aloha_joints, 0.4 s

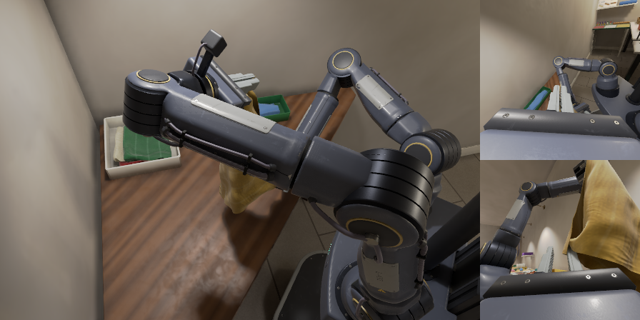R joints 28 75 39 114 67 68 -167, 349 69 233, -12 83 55, 99 15 0, 25. L joints -27 23 -34 66 61 107 -109, 444 74 495, -21 -90 -37, -92 31 -24, 2. Torso joints 459. Base. Camera 233 519 889, 28 -56 -78, -87 -49 4
[-0.478, 0.402, -0.591, 1.153, 1.057, 1.873, -1.898, 0.02, 0.491, 1.304, 0.672, 1.991, 1.172, 1.180, -2.915, 0.23, 0.459, 0.000, 0.000, 0.000]

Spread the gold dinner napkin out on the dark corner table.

[-0.451, 0.444, -0.588, 1.120, 1.077, 1.842, -1.894, 0.05, 0.491, 1.315, 0.672, 1.991, 1.168, 1.186, -2.920, 0.23, 0.459, 0.000, 0.000, 0.000]
